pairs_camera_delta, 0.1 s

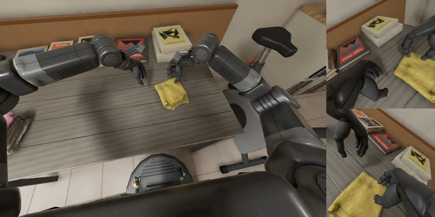R 53 -156 567, -13 61 78, -51 -71 48, 34, tips 15 24 124, 21 72 125, 4 76 125, -13 76 122, -28 78 109. L -102 -146 546, 26 60 75, -8 79 -61, 41, tips 15 -19 125, 21 -75 126, 4 -75 125, -13 -76 122, -27 -78 109. Base. Head -9 52. Camera 1245, 1 -47 -88

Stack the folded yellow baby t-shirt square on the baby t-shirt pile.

R: position x=+6 y=-11 z=+6 rotation rx=-1.9 ry=-2.8 rz=-3.0 grip=-2 thumb thumb_x=+0 thumb_y=-2 thumb_z=+0 index index_x=+0 index_y=+1 index_z=+0 middle middle_x=+0 middle_y=-2 middle_z=+0 ring ring_x=+0 ring_y=+0 ring_z=+0 little little_x=+0 little_y=+0 little_z=+0 | L: position x=+22 y=-4 z=+6 rotation rx=+0.3 ry=-0.9 rz=-1.6 grip=+1 thumb thumb_x=+0 thumb_y=+0 thumb_z=+0 index index_x=+0 index_y=+0 index_z=+0 middle middle_x=+0 middle_y=+0 middle_z=+0 ring ring_x=+0 ring_y=+0 ring_z=+0 little little_x=+0 little_y=+0 little_z=+0 | base forward=+0 left=+0 turn_left=+0.0
